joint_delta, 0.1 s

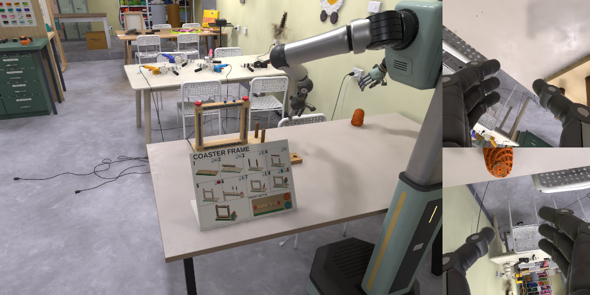R joints 60 58 -76 90 -44 -25 21, 662 -346 1017, 53 5 -84, 4 100 9, 54, tips 0 -36 145, 23 35 146, 0 35 147, -23 36 146. L joints 64 46 -98 97 -35 -34 65, 581 198 926, 46 -11 -88, -44 83 -34, 40, tips 0 30 145, 23 -28 146, 0 -28 146, -23 -27 147. Torso joints 928. Base. Camera -767 1079 1594, 83 -28 -49, -32 -95 1

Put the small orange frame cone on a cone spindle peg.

R460473476451539492458522t500487500i500512500m500512500r500512500 L500500500499500500500501t500500500i500500500m500499500r500500500 B500500500
